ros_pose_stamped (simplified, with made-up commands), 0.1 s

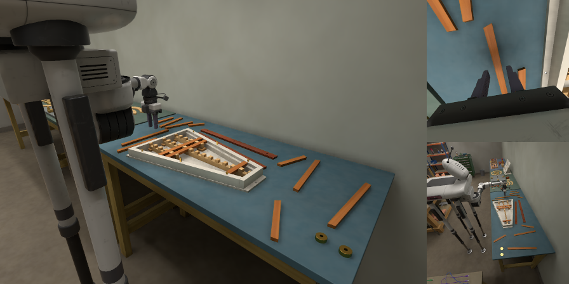R 652 429 56, 0 0 -100, 2 -100 0, 37. Base. Camera -29 -609 468, 68 62 -39, 67 -74 -1
pose: {position: {x: 0.6516, y: 0.4294, z: 0.0562}, orientation: {x: 1.000, y: 0.010, z: 0.000, w: 0.001}}
gripper: {position: 0.0370}
base: {forward: 0.0000, left: 0.0000, turn_left: 0.000}

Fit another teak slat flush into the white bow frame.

pose: {position: {x: 0.6520, y: 0.4293, z: 0.0522}, orientation: {x: 1.000, y: 0.007, z: 0.000, w: 0.001}}
base: {forward: -0.0001, left: 0.0001, turn_left: 0.000}
